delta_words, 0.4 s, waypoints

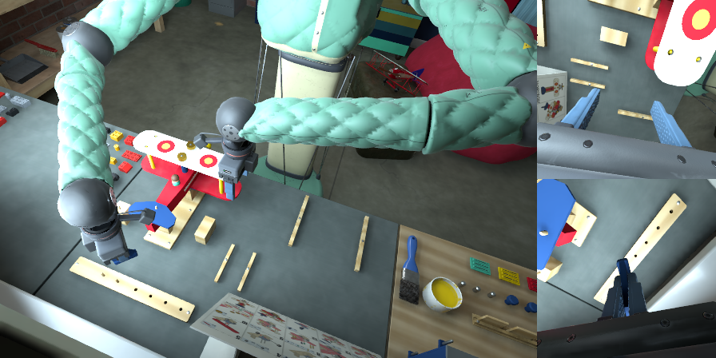R -280 678 293, -1 100 -1, 49 -1 -87, 7. L -26 613 466, 0 100 0, 35 0 94, 74. Base. Camera 854, 7 78 62, 100 -9 0

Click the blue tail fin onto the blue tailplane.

R right 13 up 25 away 58 ccw 18 close 7 B500500500
